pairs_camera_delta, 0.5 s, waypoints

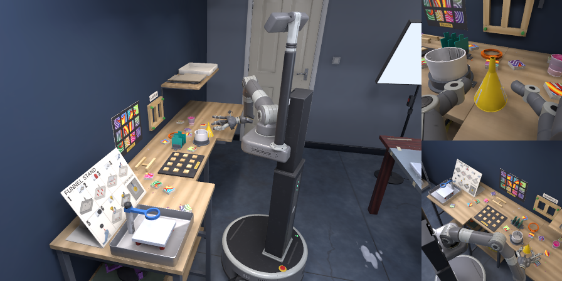R 33 -118 2278, -97 23 -2, -11 -42 90, 67, tips 0 -47 175, 30 123 159, 0 44 178, -30 125 157. Base. Camera 951, 1 -90 -43

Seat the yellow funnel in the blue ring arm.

position x=-46 y=+29 z=+10 grip=-2 thumb thumb_x=+0 thumb_y=+1 thumb_z=+0 index index_x=+0 index_y=+3 index_z=-3 middle middle_x=+0 middle_y=-1 middle_z=+1 ring ring_x=+0 ring_y=+1 ring_z=+0 | base forward=+0 left=+0 turn_left=+0.0
